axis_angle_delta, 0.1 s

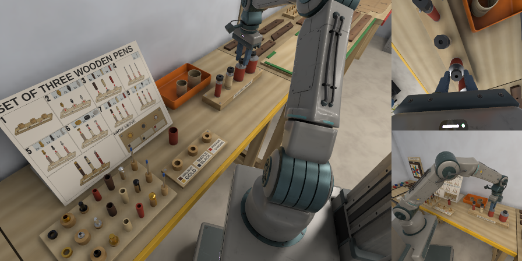R 214 -585 982, 0 0 -100, 73 -69 0, 33. Base. Camera 217 312 1495, 12 -67 -73, -97 -23 5

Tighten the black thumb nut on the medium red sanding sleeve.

position: 0.0 0.0 -0.1; rotation: 0.00 0.00 1.00 31.5
base: 0.0 0.0 0.0
